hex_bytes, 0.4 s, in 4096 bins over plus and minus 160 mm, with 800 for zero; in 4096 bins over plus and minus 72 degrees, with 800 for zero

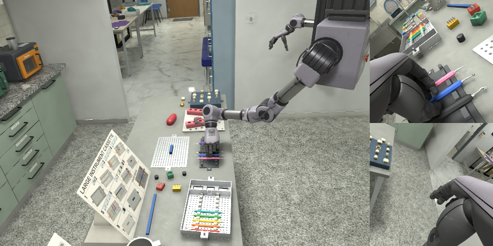R 610 614 2020, 0 100 0, -81 0 58, 96, tips 15 -12 123, 26 105 124, 5 106 125, -16 106 122, -40 102 103. L 58 915 1244, 0 99 -11, 7 11 99, 12, tips 15 -34 124, 22 -61 126, 5 -60 125, -11 -40 66, -27 -38 59. Base. Camera 946, -4 50 87, 100 8 0

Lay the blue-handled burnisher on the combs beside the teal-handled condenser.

8008008008008008000008008008008008008008008008008008008008008008007FF805809800800800DD480180C8098008008008007F580D800800800800800800800800800
